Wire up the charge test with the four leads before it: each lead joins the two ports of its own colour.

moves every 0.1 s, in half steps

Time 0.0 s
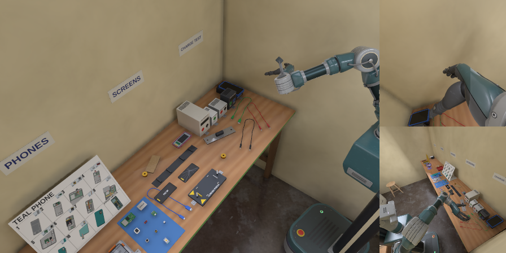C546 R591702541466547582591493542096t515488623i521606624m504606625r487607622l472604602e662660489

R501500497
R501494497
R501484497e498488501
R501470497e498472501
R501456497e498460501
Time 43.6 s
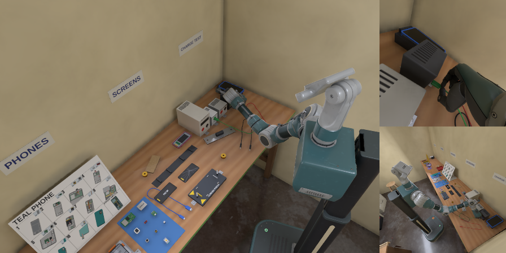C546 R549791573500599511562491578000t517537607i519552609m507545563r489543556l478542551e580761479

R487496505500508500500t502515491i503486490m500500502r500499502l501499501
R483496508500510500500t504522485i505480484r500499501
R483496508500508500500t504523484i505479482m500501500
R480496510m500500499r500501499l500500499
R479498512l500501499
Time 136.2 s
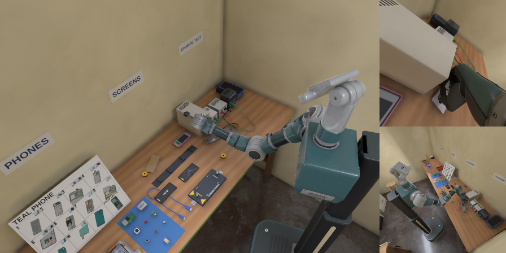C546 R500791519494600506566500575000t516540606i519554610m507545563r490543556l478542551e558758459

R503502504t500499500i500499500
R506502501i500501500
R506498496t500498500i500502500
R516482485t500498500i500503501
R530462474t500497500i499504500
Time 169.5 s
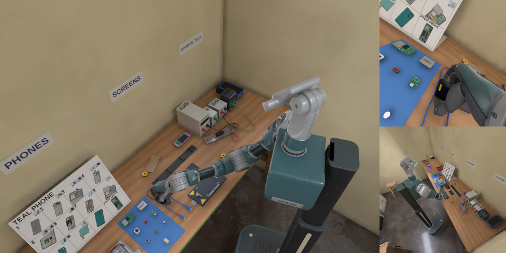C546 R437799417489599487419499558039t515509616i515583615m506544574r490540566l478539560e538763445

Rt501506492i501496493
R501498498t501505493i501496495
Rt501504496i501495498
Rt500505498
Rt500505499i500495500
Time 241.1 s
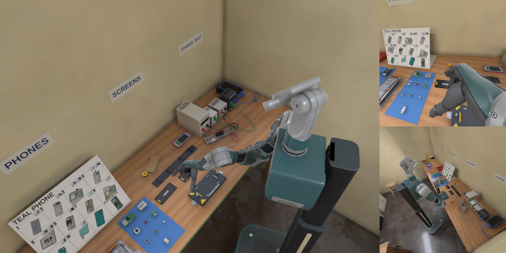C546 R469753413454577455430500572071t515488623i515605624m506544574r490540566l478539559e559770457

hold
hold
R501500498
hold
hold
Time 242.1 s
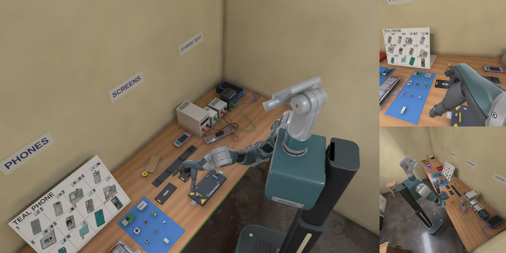C546 R469753413454577455430500572071t515488623i515605624m506544574r490540566l478539559e559770457

done
